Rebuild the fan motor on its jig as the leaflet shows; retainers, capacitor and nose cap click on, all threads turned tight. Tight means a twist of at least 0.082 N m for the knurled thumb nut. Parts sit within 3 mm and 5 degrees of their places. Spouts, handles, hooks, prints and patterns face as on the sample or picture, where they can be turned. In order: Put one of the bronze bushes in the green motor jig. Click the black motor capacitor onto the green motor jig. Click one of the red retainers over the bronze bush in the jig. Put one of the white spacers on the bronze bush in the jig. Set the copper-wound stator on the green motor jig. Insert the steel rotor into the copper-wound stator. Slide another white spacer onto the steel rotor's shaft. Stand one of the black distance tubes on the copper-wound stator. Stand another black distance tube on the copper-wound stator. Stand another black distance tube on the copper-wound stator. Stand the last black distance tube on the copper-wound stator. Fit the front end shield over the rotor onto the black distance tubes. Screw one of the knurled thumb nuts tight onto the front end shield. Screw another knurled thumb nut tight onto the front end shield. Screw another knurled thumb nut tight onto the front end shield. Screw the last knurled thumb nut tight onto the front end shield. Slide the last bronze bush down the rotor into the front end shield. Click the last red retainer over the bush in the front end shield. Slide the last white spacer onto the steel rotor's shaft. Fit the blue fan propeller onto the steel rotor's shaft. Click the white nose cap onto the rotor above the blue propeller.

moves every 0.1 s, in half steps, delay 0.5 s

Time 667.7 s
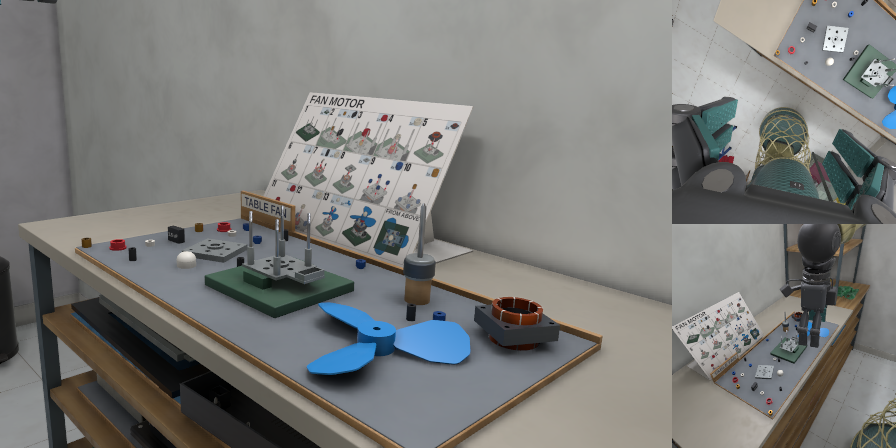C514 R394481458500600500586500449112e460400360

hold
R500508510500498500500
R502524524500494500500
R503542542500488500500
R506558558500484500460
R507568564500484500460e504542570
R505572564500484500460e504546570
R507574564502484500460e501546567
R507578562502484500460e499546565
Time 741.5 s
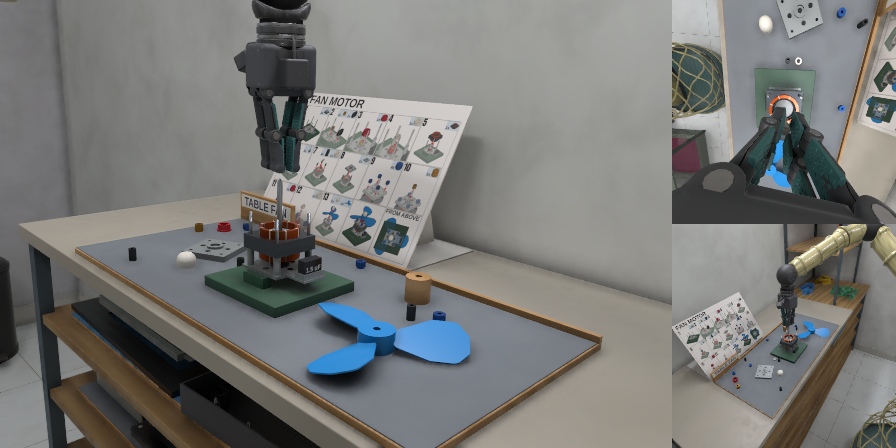C514 R484528455500600500585500553010e517437344

R500550502
R498558500e511522514
R498558498e513524514
R500552500
R500538500
R498524500
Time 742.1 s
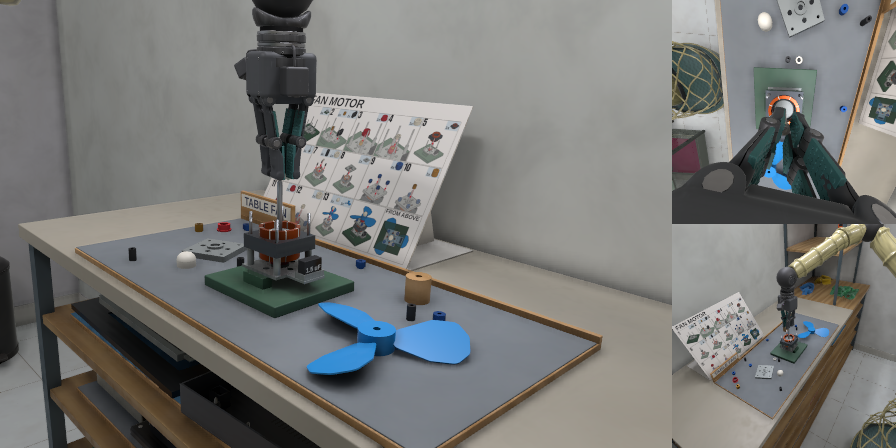C514 R484531455500600499585500553010e517437346

R498510500
R500502500
hold
hold
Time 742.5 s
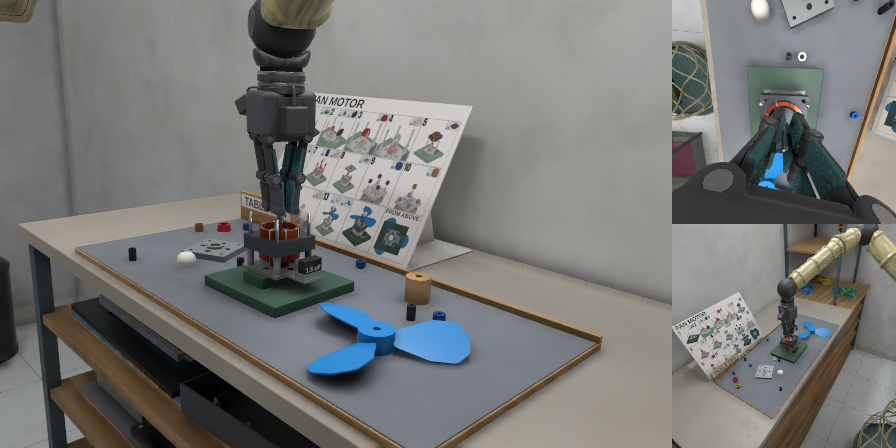C514 R484544455500600499585500553010e519442349

R498500500500500500510
hold
hold
R500498500
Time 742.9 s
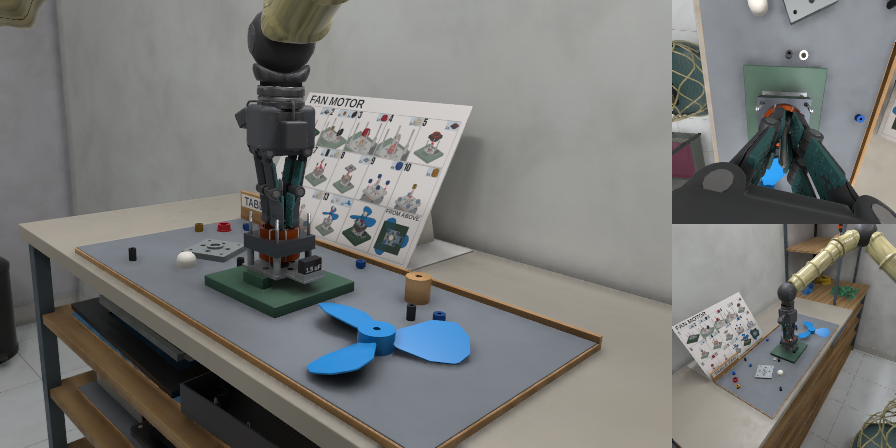C514 R484547455500600499585500553010e519443350

hold
hold
hold
R500486500
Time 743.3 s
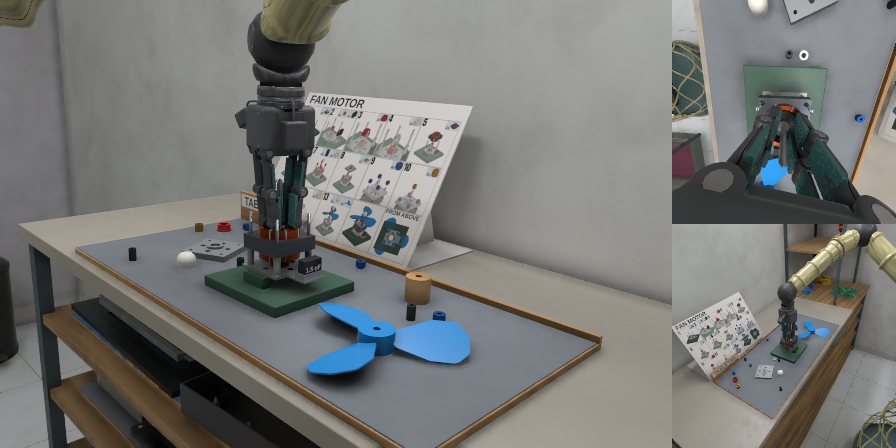C514 R484547455500600499585500553020e519443350

R498468500
R498442500e495482483
R494420501500502500500e492476479
R483412505e483470485
R470420513500504500500e476468500
R452440525500506500500e469470520
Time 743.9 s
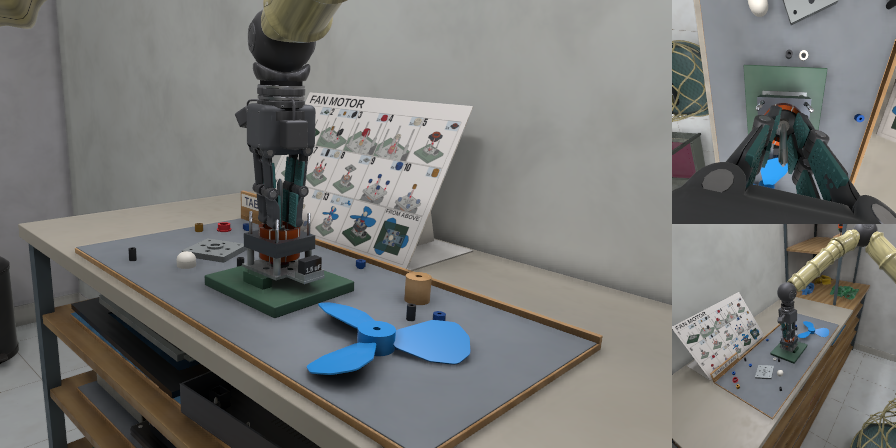C514 R484546455500600499585500553020e519442350

R438468529500506500500e464474537
R423498538500508500500e461480554
R414518541500510500503e457486566
R414536541500510500500e456494573
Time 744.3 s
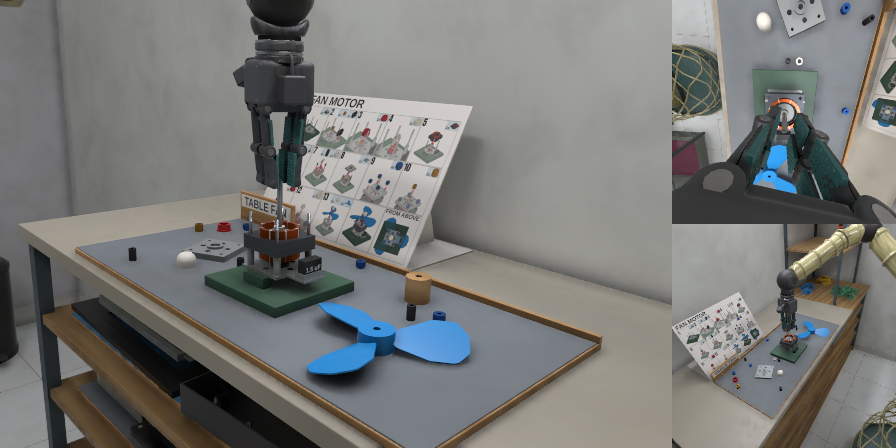C514 R481528456500600500585500552020e515435346

R416546541500510500500e456500573
R419554538500510500500e456506573
R421558538500510500500e456510573
R423562536500510502500e457514570
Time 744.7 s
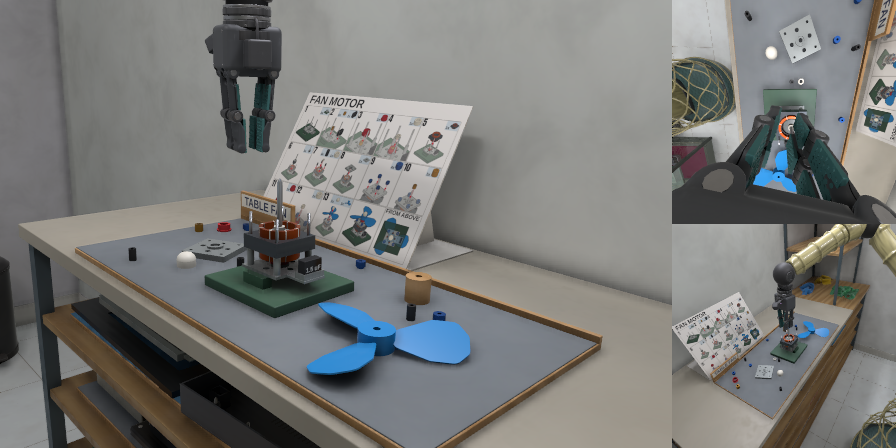C514 R469523462500600500588500548020e509431353

R425564535502508502500e455516569
R429568533502508500500e453520569
R431568534502508500500e453524569
R434568532500508502500
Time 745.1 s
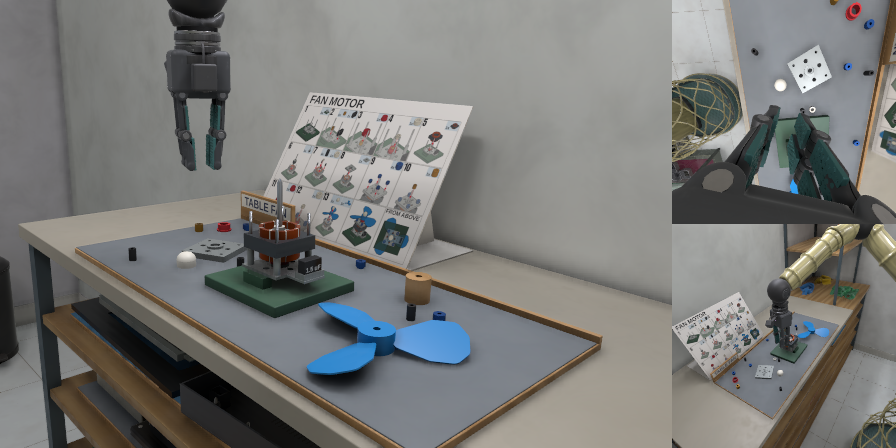C514 R449534472501600499592500540023e496431374

R444562526500506502500
R459550519502504500500
R474534513502502500500
R489518504
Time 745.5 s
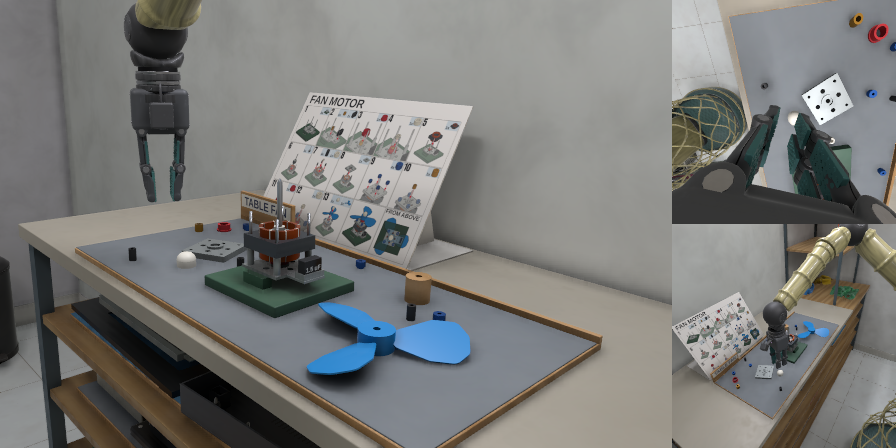C514 R435546478501600499594500535023e488434385

hold
hold
hold
hold
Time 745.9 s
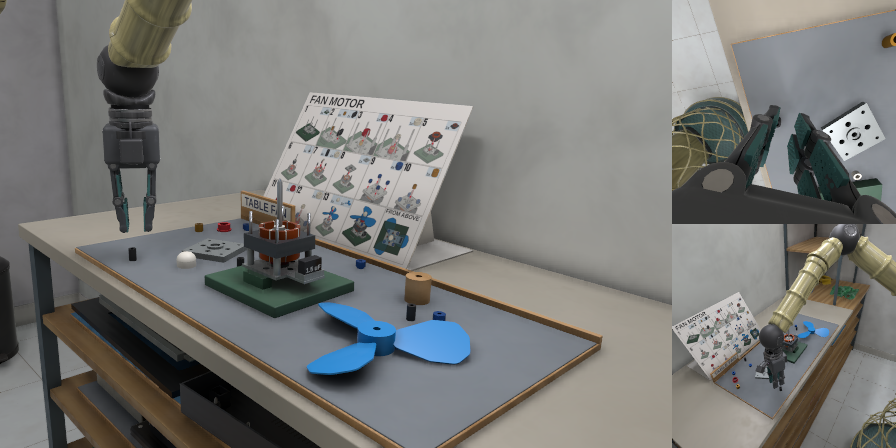C514 R422560484500600499595500530023e479439398

hold
hold
hold
R500512500500502500500e503510506
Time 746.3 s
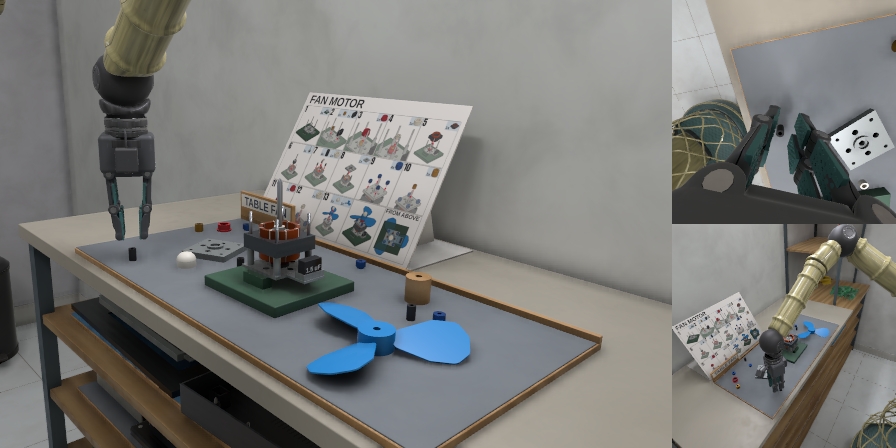C514 R421562485500600499595500530023e478440400

R500526502e504516510
R500532502
R498528500
R498518498
R498510498
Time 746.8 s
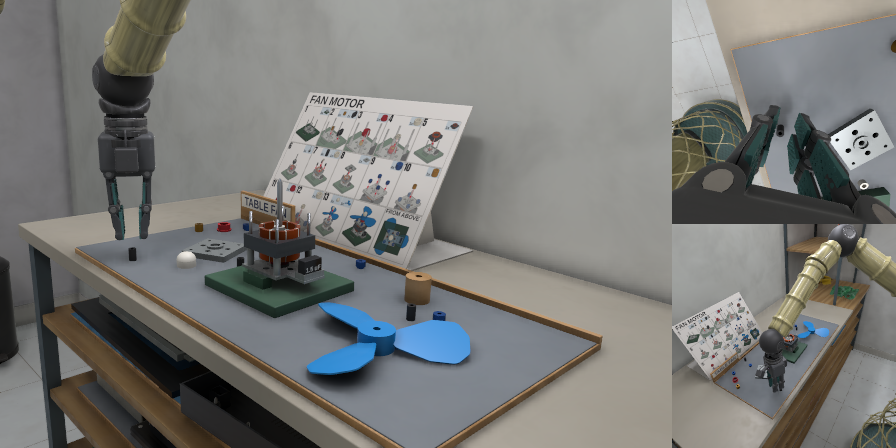C514 R421562485500600500595500530023e478440400

R500504500
hold
R500500500500500500485
hold
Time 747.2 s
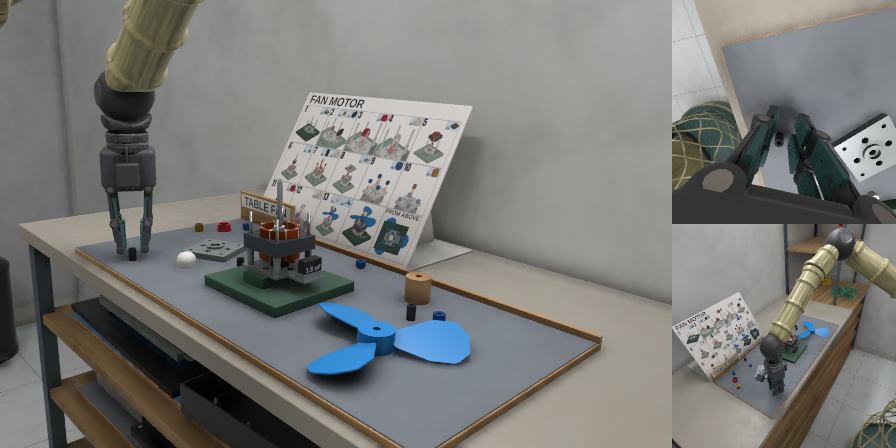C514 R421569485500600499596500529023e478444402

hold
hold
hold
hold
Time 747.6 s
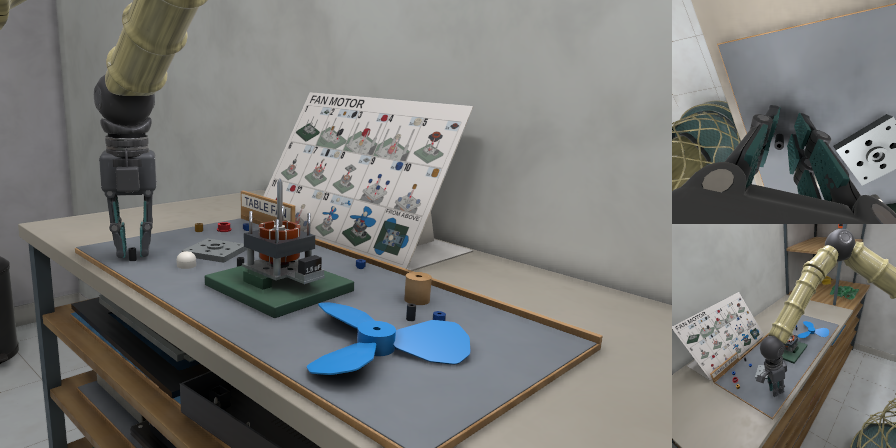C514 R421569485500600500596500529023e477444402

R510488496
R525476494
R551462487e538486463
R574454481e554484448
R587450477e556482439
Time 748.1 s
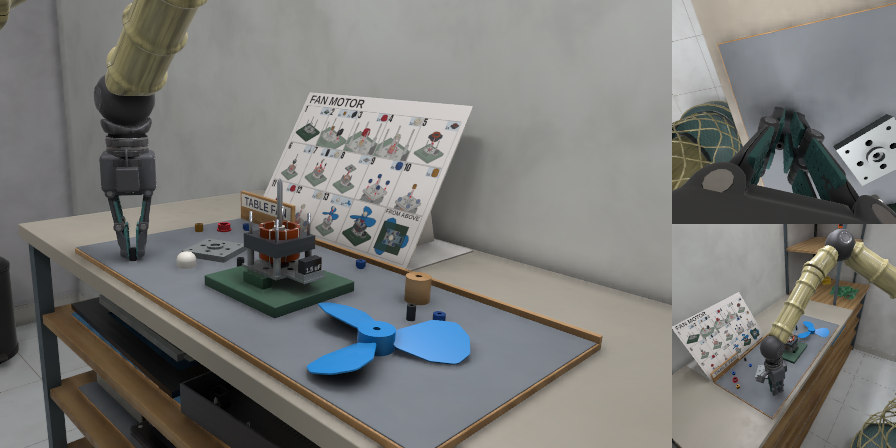C514 R421569485500600499596500529011e477444403

R589448476e554482436
R589446476e552484434
R594446478e550486435
R593448476e546490435
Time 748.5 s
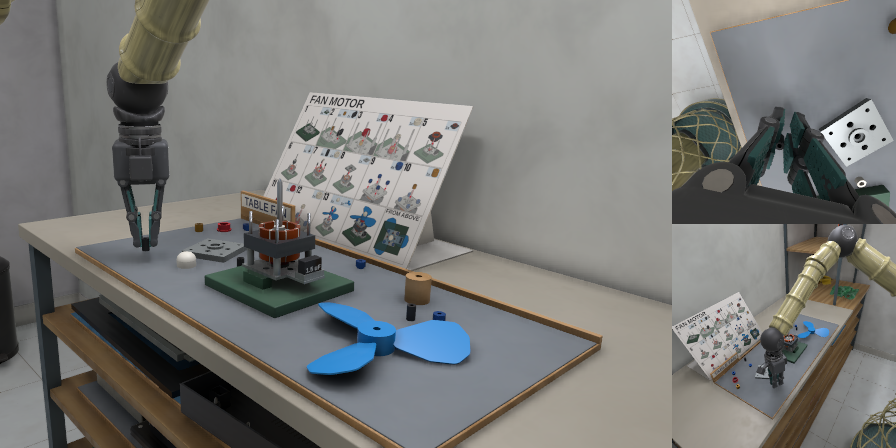C514 R429563483500600500596500529011e482442398

R591450476e544492436
R592452478e540494438
R592454478e537496443
R580464480e530500452
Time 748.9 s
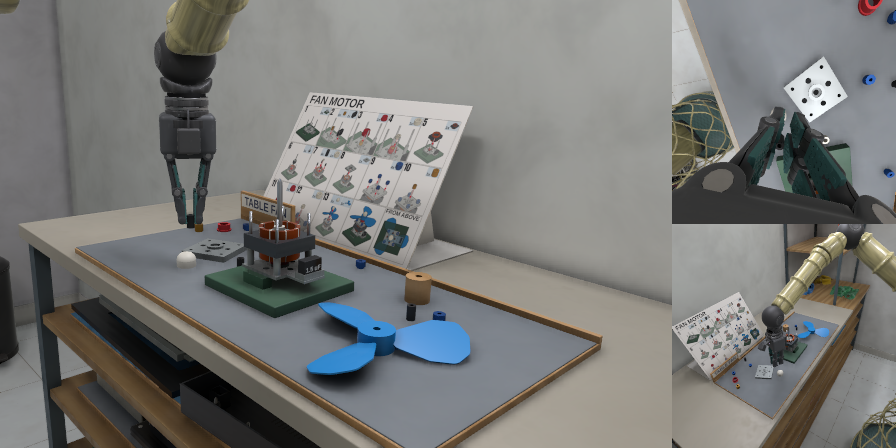C514 R451550477500600500596500529011e497437380

R564476485e524502463
R541494491
R520508497
R506510499
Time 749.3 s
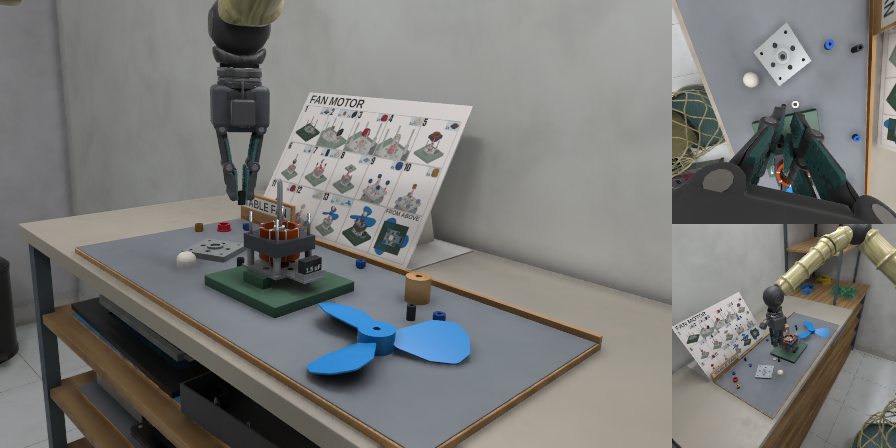C514 R469541473500600500596500529011e504436369

hold
R500498500
hold
hold
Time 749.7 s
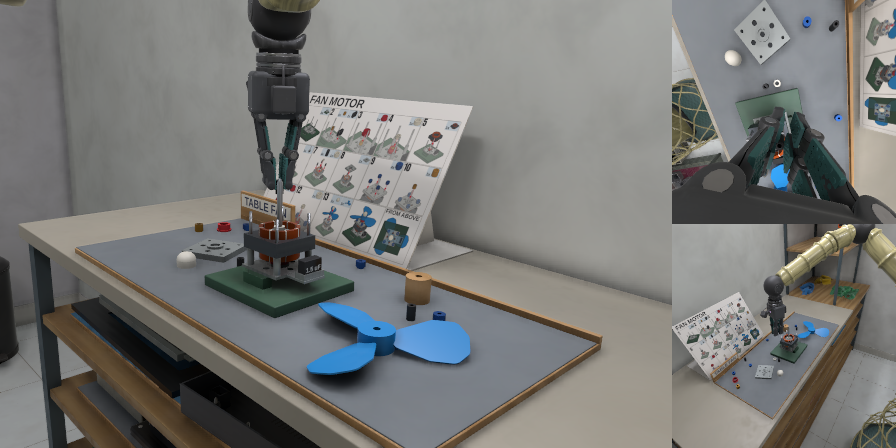C514 R481537470500600500596500529011e510437361

hold
hold
hold
hold
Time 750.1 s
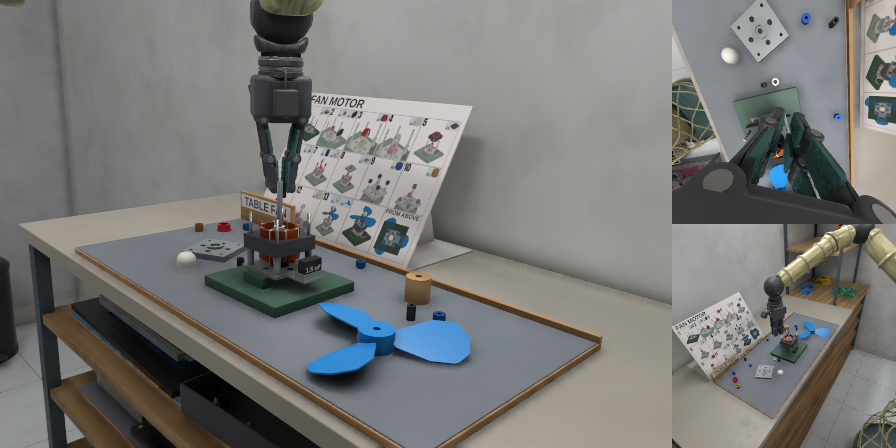C514 R482538470500600500596500529011e510437361

hold
hold
R498510498
R498520498
R500522500
R500514500
R500506500
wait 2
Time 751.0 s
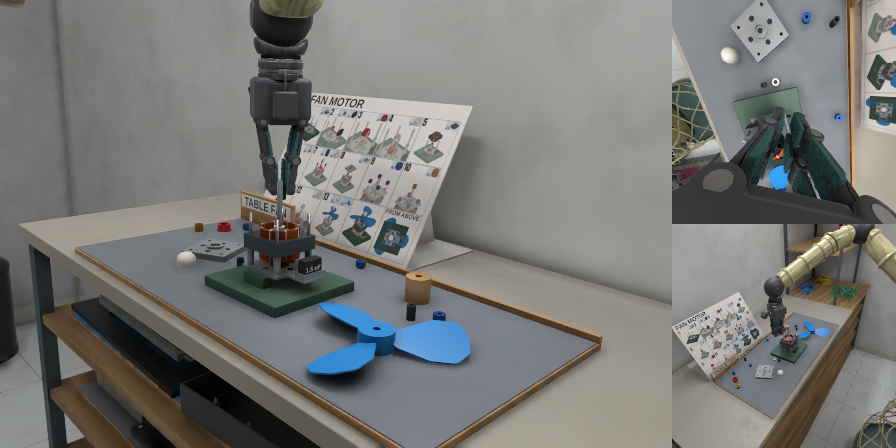C514 R482539470500600500596500529011e510437361

R500510500
R498520500
R498526500
R498524500e507514505
R500520498
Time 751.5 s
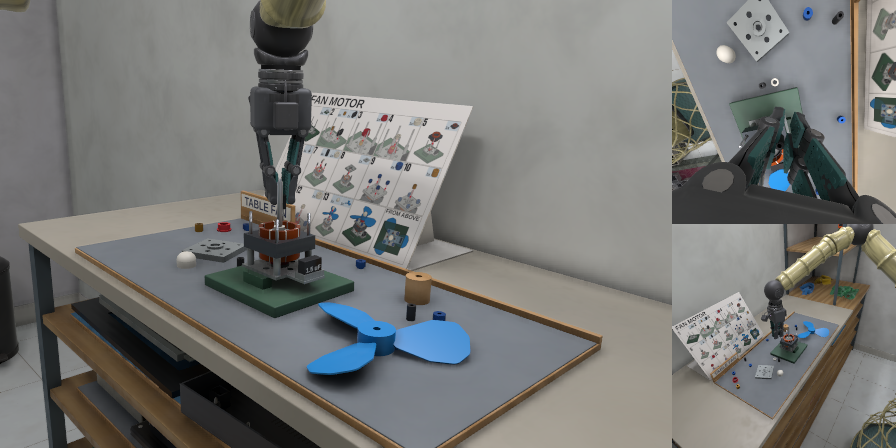C514 R482542470500600500596500529011e510438362

R500516500
hold
hold
hold
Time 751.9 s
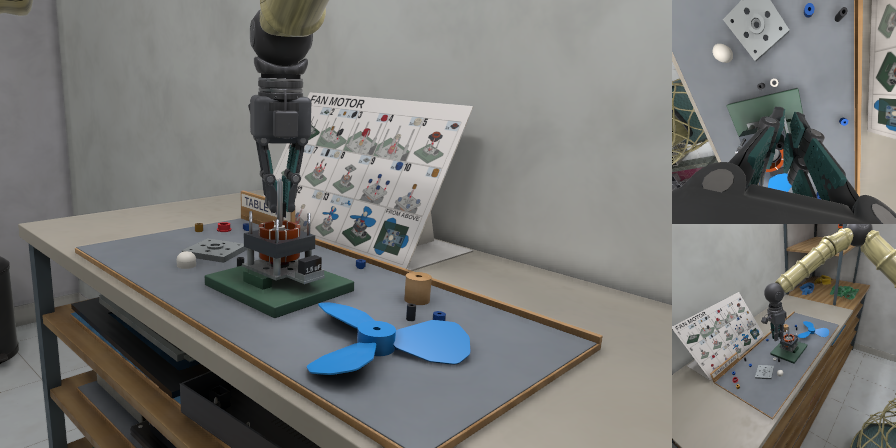C514 R482546470500600499596500529011e511439364

hold
R500500500500500500510
R500500500500500500507
hold
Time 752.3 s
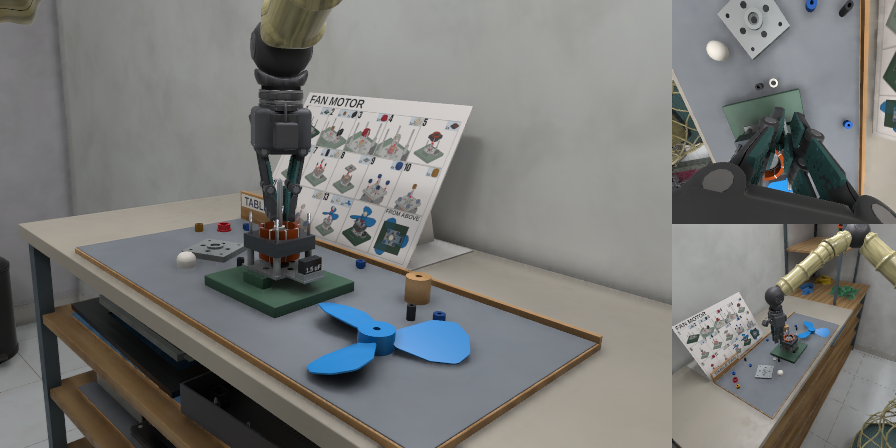C514 R482549470500600499596500529011e511441364

hold
hold
hold
R498484500
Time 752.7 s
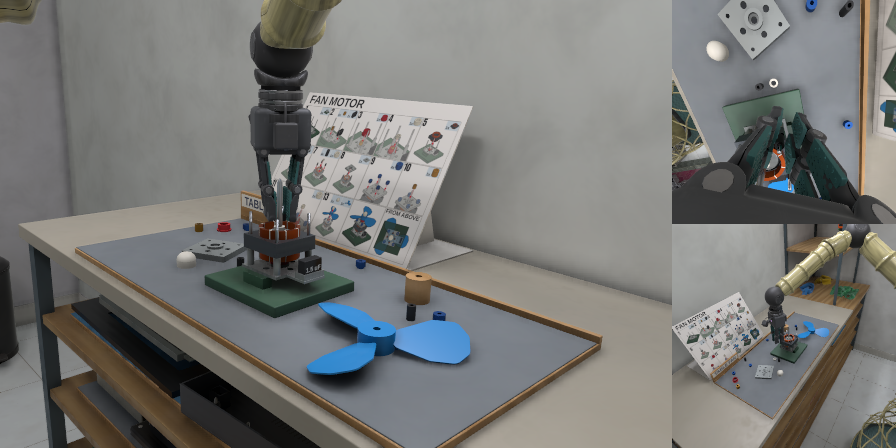C514 R482549470500600499596500529021e511441364

R500466498
R502438498
R505420495e497474470
R516416487500502500500e501476461
R528430477500506500500e506480454
R543452468500508500500e513488449
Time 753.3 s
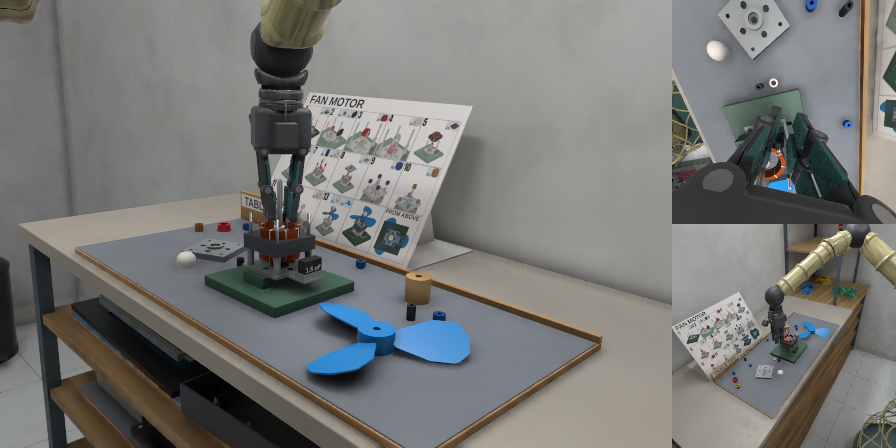C514 R482547470500600500596500529018e511440363

R554478460500508500500e521496448
R565506452500510500500e529508446
R574528447498512500503e533516446
R572542447498512500500e532522450
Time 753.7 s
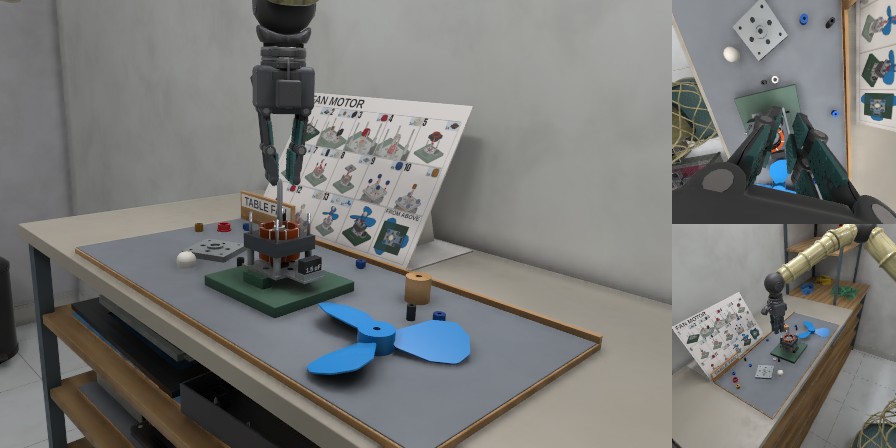C514 R485531468500600500596500528018e511435355

R568552450500510500500e533526454
R563558453500510498500e529526458
R561562453500510498500e528530463
R559564455500510500500e528532465
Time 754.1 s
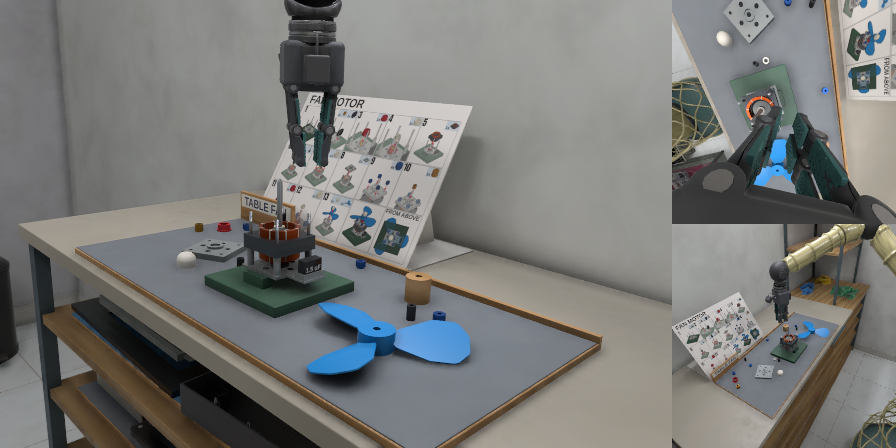C514 R495527460500600500598500522018e515435346

R560566457500510500500e527532469
R552564461500508498500e522530476
R545560466498508498500e519530480
R532548476
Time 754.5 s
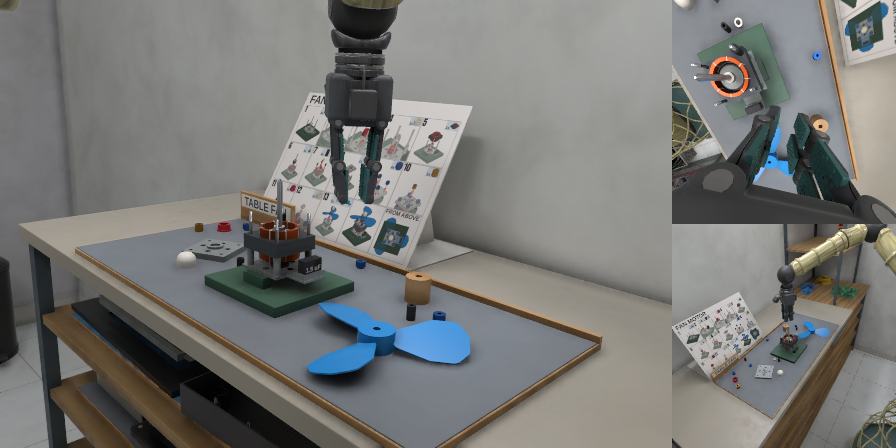C514 R511538449500600500599500514021e522440336

R520534484500502500500
R507516493
hold
hold
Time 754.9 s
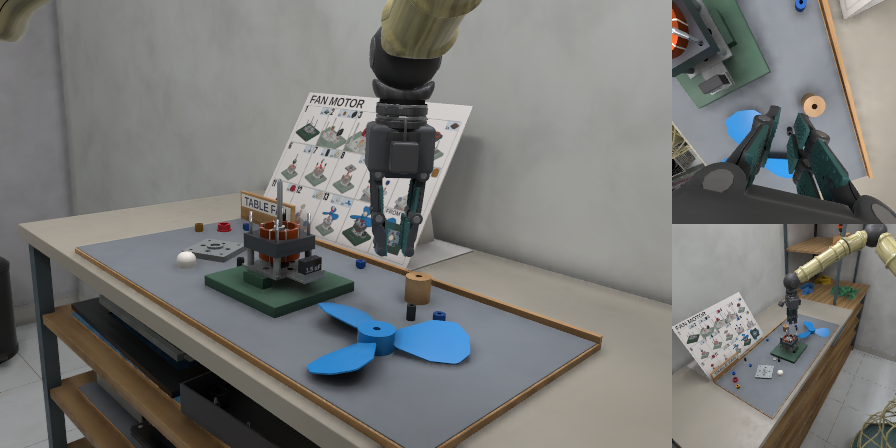C514 R523552440500600500600500507021e528447329

hold
hold
hold
R498512500
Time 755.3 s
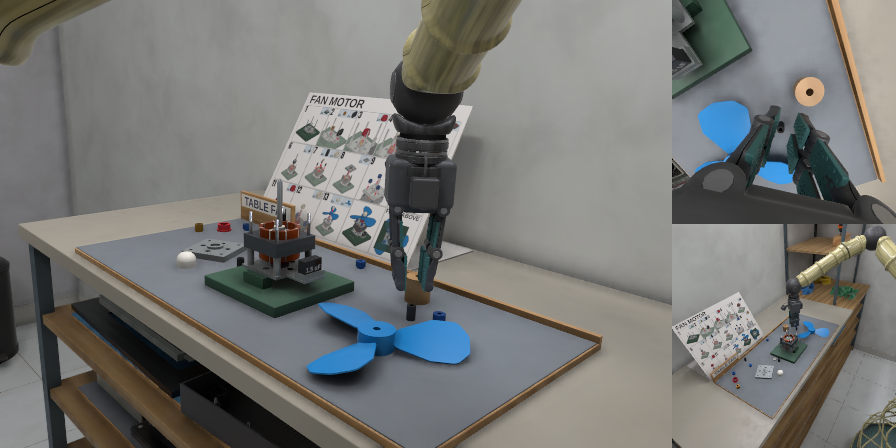C514 R529560436500600500600500504021e531451327

R498524500
R500530500
R500528500
R498518500
R498508502
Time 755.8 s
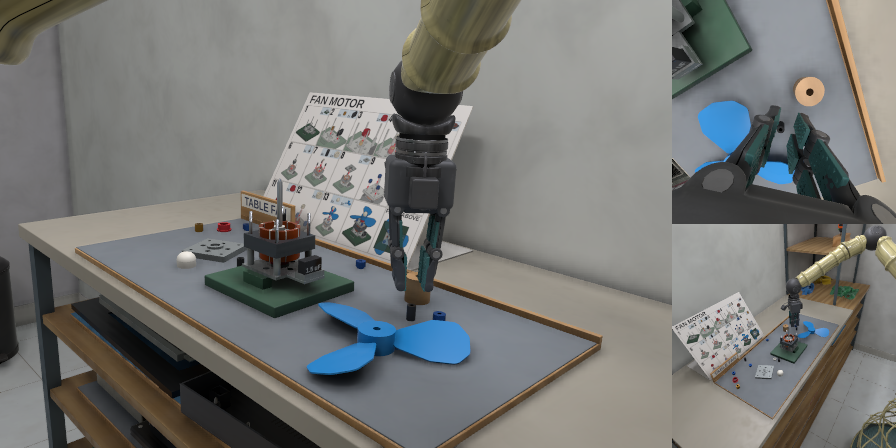C514 R529560436500600500600500504021e531451327

R498504500
hold
hold
R500498500500502500487
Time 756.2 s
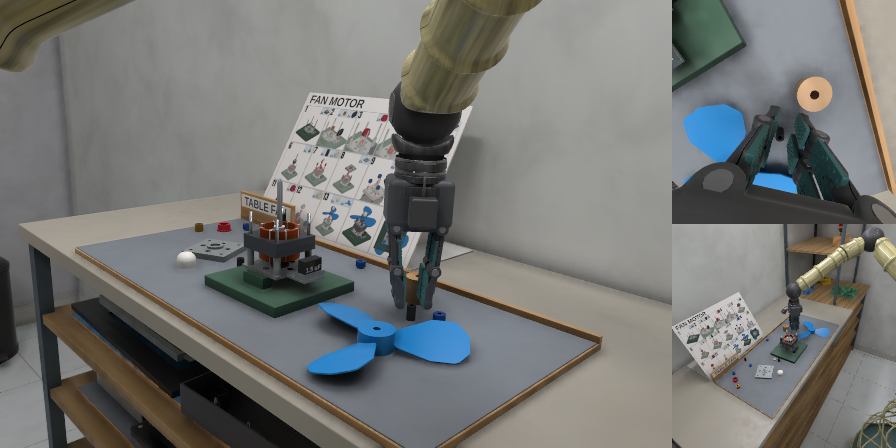C514 R529567436500600499600500504021e531453329

hold
hold
hold
hold
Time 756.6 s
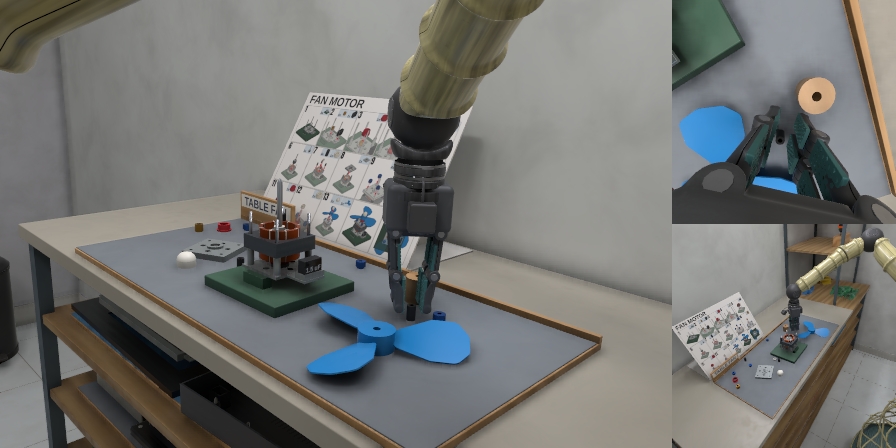C514 R528568436500600500600500504021e531453329

hold
R496478501e501496492
R492456503e496488489
R484434511e488474492
R471424519e482466501
R456424530e476462514
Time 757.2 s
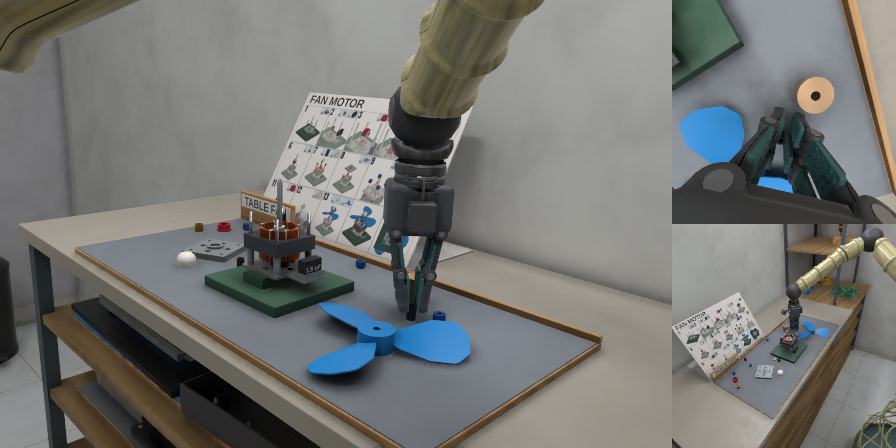C514 R529567436500600500600500503011e531453329

R444430538e474464525
R437440543e472466535
R431448546e471466542
R427458549e470472548
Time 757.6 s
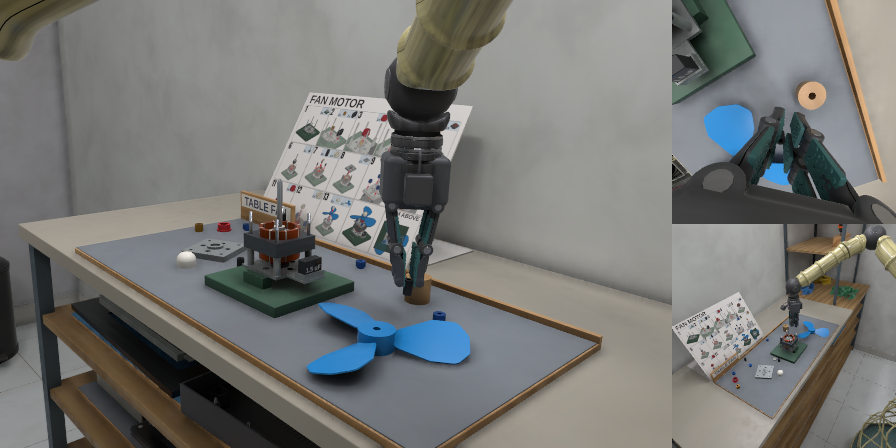C514 R526557437500600500600500503011e530450328

R426466551e468474550
R431476546e470480550
R440484541e475484543
R456494530e481492532
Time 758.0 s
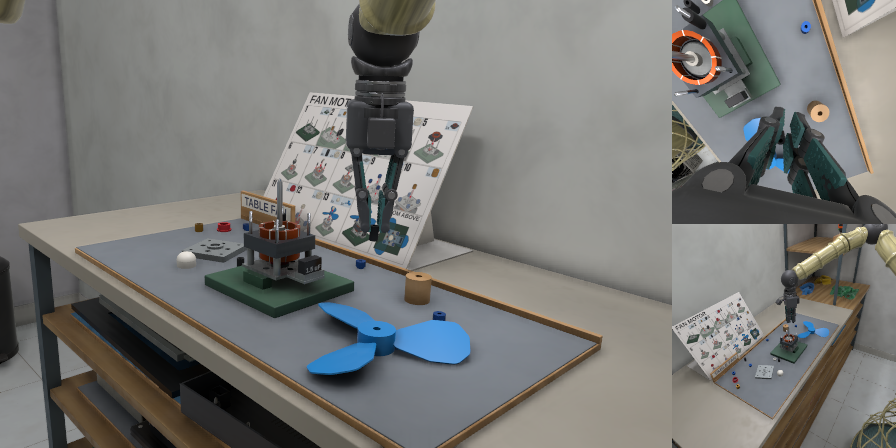C514 R514543446500600499600500503011e524442333

R473502519e490498522
R487504508
hold
hold
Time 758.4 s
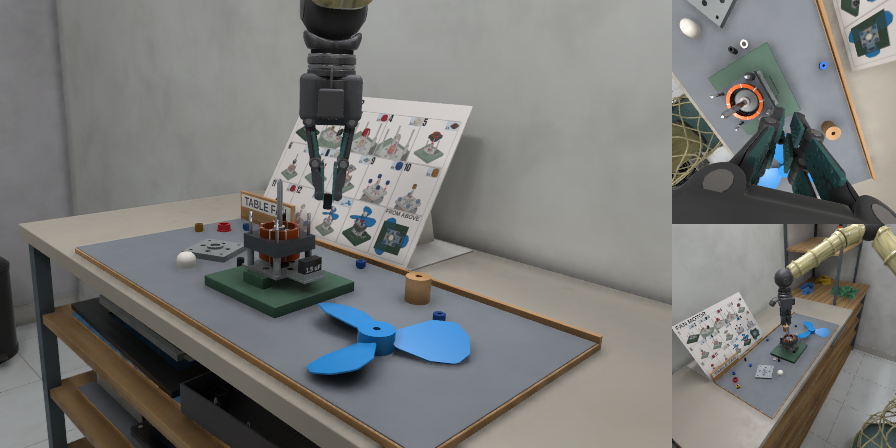C514 R499536456500600499600500503011e517436343

hold
hold
hold
hold
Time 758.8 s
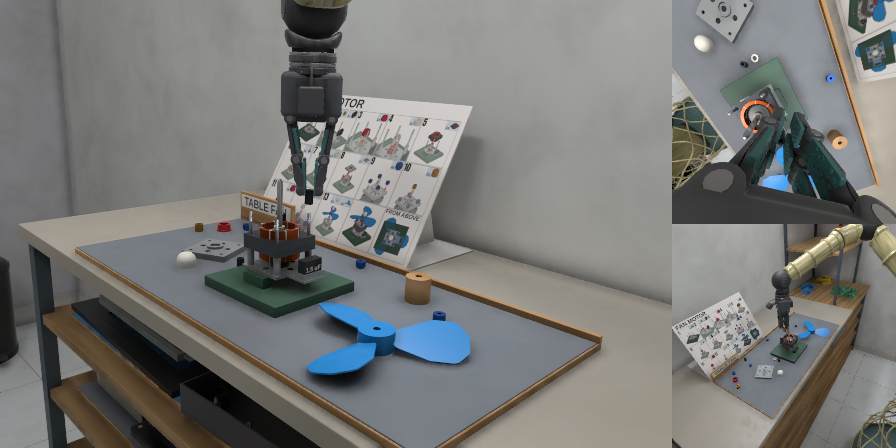C514 R494536459500600499600500503011e514435349

R498510500
R498520500
R500520500
R500512500
R500506500
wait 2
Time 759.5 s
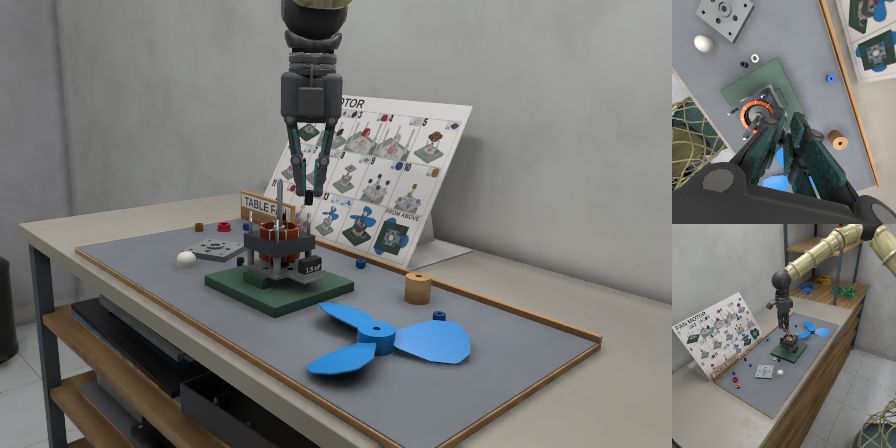C514 R493537459500600500600500503011e515435349

hold
hold
hold
R498510500
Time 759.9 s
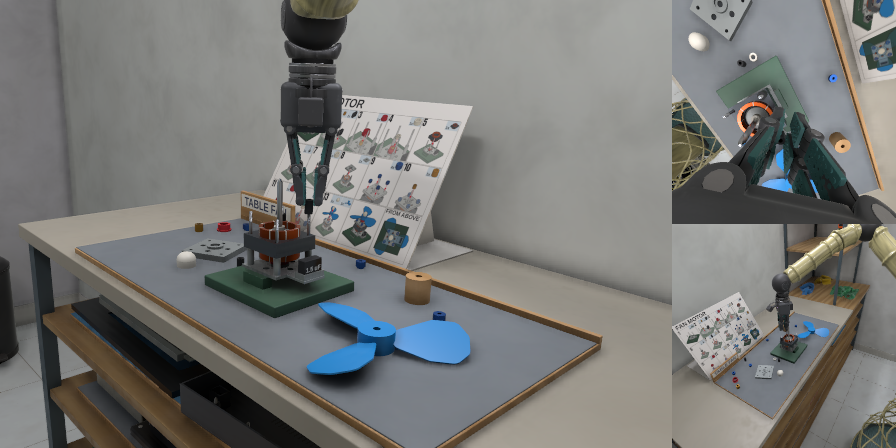C514 R494540459500600499600500503011e515436350

R498520500
R498526500
R498526500500500500500e507514505
R498522500
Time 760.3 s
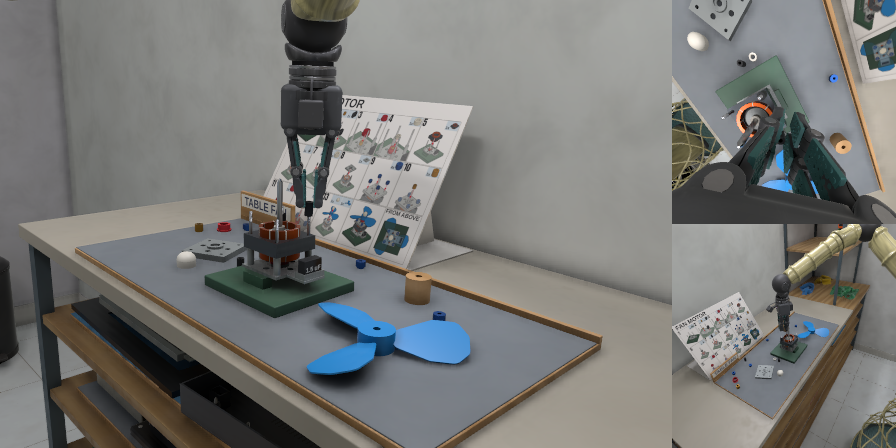C514 R494540459500600500600500503011e515436350

R498514500
R498506500
hold
hold
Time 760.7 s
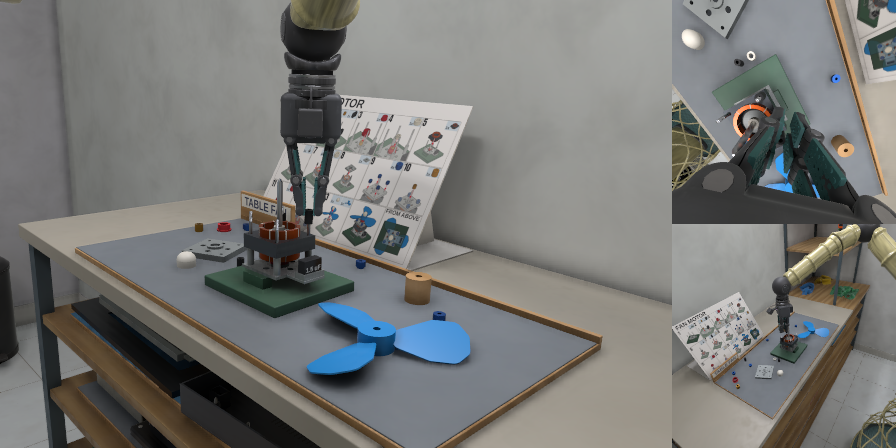C514 R494544459500600499600500504011e515437351

R498500500500500500510
R498500500500500500507
R500500500
hold
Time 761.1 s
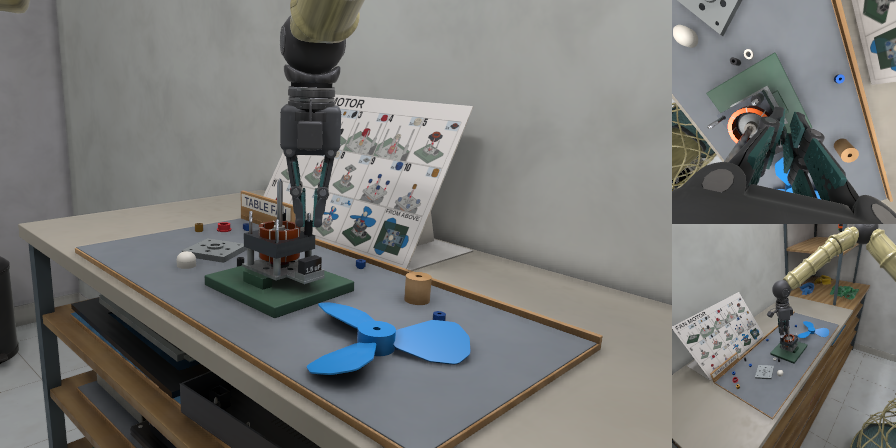C514 R494547459500600499600500504011e516439352

hold
hold
R498480500
R498458500
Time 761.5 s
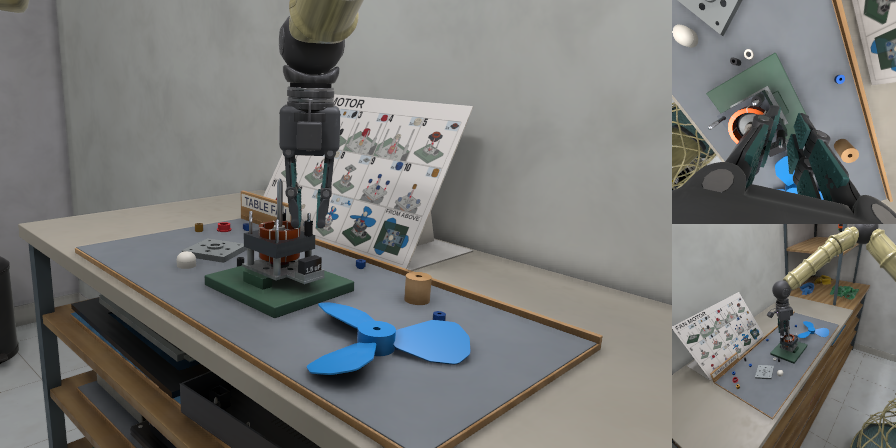C514 R493547460501600499600500504020e515439353

R494432501500496500500e495480481
R489416504500494500500e492478479
R481418509500488500500
R470436515500480500500
